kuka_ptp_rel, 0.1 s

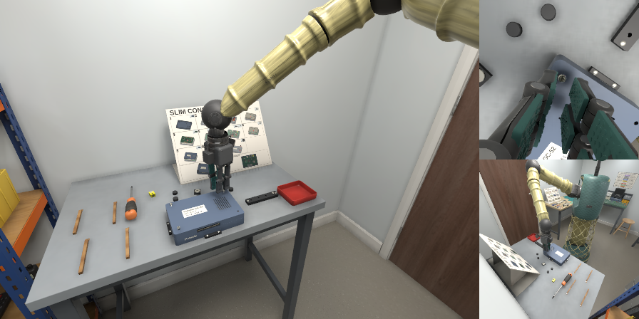R joints 122 38 29 98 115 51 136, 765 -326 78, 0 -1 -100, -99 14 0, 17. Torso joints 664. Base. Camera 329 110 472, 57 -70 -44, -77 -63 1

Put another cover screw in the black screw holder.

PTP_REL {A1 -0.27, A2 -0.15, A3 0.01, A4 -0.08, A5 -0.06, A6 -0.22, A7 0.12}
